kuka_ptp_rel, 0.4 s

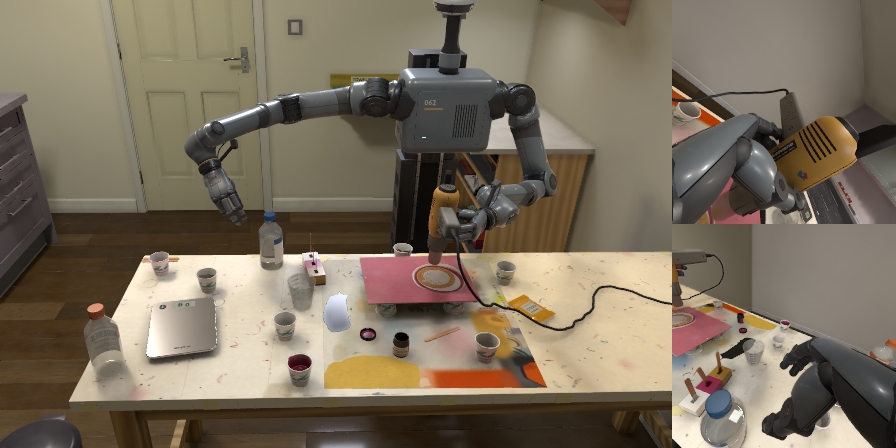R joints -31 76 35 74 120 -78 -35, 352 -643 974, -5 43 -90, 99 12 0, 70, tips 17 3 123, 27 90 124, 6 90 125, -13 40 66. L joints 11 25 -41 115 47 -16 77, 513 -101 1016, -7 -100 7, -99 7 9, 68, tips 17 -3 124, 28 -99 125, 6 -77 125, -14 -42 57. Torso joints 677. Base. Camera 1731 -465 1683, -88 6 -48, 6 100 1

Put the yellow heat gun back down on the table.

R: GRIP(69.6)
L: PTP_REL {A1 -1.85, A2 -2.04, A3 -0.89, A4 0.70, A5 -4.18, A6 -0.62, A7 1.28}
L: GRIP(53.2)
